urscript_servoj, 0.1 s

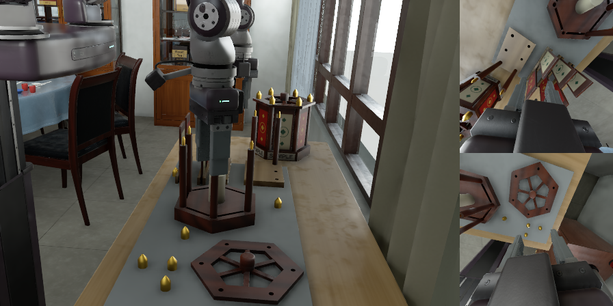R joints 14 41 13 106 1 19 -41, 431 -281 234, 1 0 -100, 44 -90 0, 58. L joints 3 32 35 89 2 24 -72, 445 202 225, -1 -2 -100, -92 -38 1, 40. Torso joints 952. Base. Camera 497 -927 471, -5 94 -32, 100 7 4
servoj([0.2464, 0.7182, 0.2214, 1.8520, 0.0091, 0.3394, -0.7074]) # right
rq_move(98) # right
servoj([0.0453, 0.5514, 0.6127, 1.5579, 0.0382, 0.4275, -1.2601]) # left
rq_move(147) # left
set_torso([0.952])
set_base([0.000, 0.000, 0.0000])

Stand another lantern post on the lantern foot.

servoj([0.2465, 0.7185, 0.2213, 1.8518, 0.0080, 0.3400, -0.7064]) # right
servoj([0.1523, 0.6506, 0.5587, 1.4359, 0.0114, 0.4981, -1.3685]) # left
set_base([0.000, 0.000, 0.0004])
